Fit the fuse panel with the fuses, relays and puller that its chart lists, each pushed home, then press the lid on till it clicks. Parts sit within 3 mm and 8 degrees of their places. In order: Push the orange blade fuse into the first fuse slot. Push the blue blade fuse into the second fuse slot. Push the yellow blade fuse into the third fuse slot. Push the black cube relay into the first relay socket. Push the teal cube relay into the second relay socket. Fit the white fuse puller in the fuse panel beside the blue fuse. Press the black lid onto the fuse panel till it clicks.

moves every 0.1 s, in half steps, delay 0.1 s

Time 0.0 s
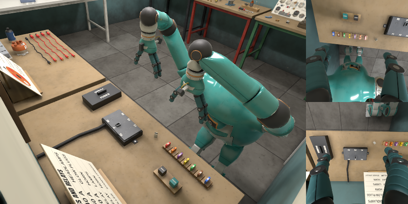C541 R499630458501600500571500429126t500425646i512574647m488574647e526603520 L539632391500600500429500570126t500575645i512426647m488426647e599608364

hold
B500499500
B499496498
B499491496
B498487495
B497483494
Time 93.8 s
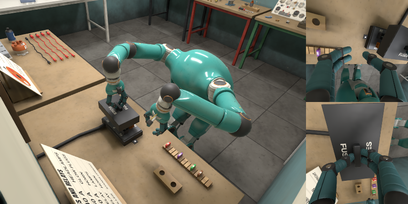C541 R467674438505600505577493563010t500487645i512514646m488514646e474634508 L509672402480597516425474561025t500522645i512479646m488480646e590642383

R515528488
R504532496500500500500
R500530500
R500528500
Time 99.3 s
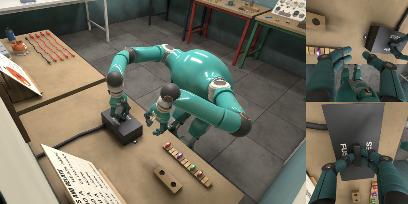C541 R469689436506600506575492566011t500487645i512515646m488514646e472641506 L510672402480597516425474561025t500522645i512479646m488480646e590642383

Rt500497500i500503500m500503500
Rt500496500i500504500m500504500
Rt500493500i500505500m500505500
hold
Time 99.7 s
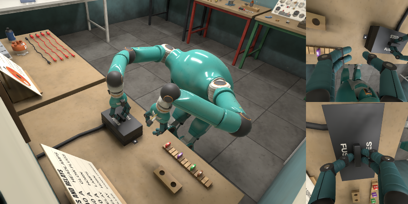C541 R469689436506600506575492566020t500482645i512519647m488519646e473641506 L510672402480597516425474561025t500522645i512479646m488480646e590642383

hold
hold
R500496500t500499501
R500482500
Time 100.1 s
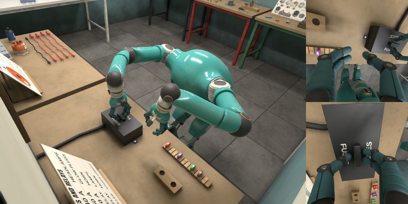C541 R469689436506600506575491566027t500477645i512522647m488522646e473641506 L510672402480597516425474561025t500522645i512479646m488480646e590642383

R500464500
R500442502
R501426508t500495500i500505500m500505500
R500424520t500487500i500513500m500513500
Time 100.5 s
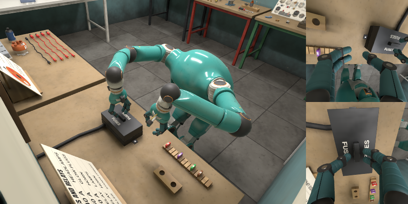C541 R469679436506600506575492566028t500477646i512522647m488522646e476635505 L509672402480597516425474561025t500522645i512479646m488480646e590642383

R496430534t500485500i500515500m500515500
R492442551e483456548
R491454567e471458567
R489466581500500500500
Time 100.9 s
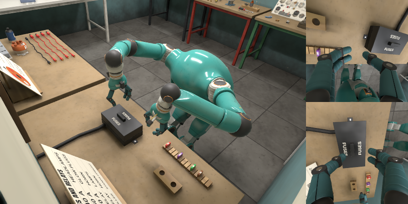C541 R468665445506600506575492566057t500462646i512536647m488536647e472626515 L509672402480597516425474561025t500522645i512479646m488480646e590642383

R488474589
R489480581
R491486563
R493490542
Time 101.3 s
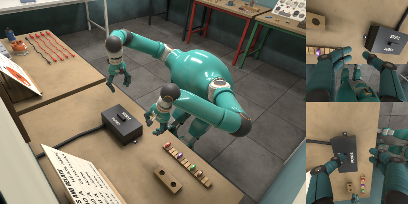C541 R466659463505600506575492566059t500461646i512537647m488537646e464624532 L509672402480597516425474561025t500522645i512479646m488480646e590642383

R495494524
R499498512
hold
hold
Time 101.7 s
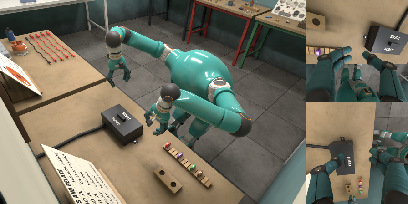C541 R465658468506600506575492566059t500461646i512537647m488537646e463624535 L510672402480597516425474561025t500522645i512479646m488480646e590642383

hold
hold
hold
hold
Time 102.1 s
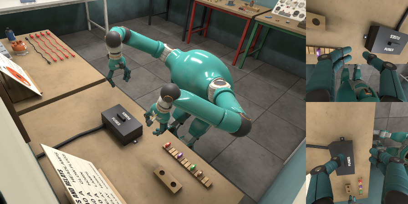C541 R465658468506600506575491566059t500461646i512537647m488537646e463624535 L510672402480597516425474561025t500522645i512479646m488480646e590642383

hold
hold
hold
